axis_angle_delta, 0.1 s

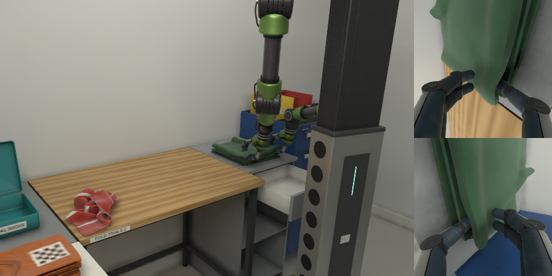R 547 -162 862, 71 18 -68, 66 16 73, 28, tips 0 -23 146, 12 22 146, -12 22 147. L 503 33 864, 71 18 -68, -66 -17 -73, 32, tips 0 28 145, 12 -22 147, -12 -22 147. Base. Camera -1100 1046 1497, 86 -42 -28, -43 -90 3

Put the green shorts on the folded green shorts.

right position: -1.1 -0.2 0.3; gripper: 2.8; thumb: 0.0 0.0 0.0; index: 0.0 0.0 0.0; middle: 0.0 0.0 0.0
left position: -1.1 -0.2 0.1; rotation: 0.82 0.54 -0.20 0.1; gripper: 3.7; thumb: 0.0 0.5 0.2; index: 0.0 0.0 -0.1; middle: 0.0 0.0 0.0
base: 0.0 0.0 0.0
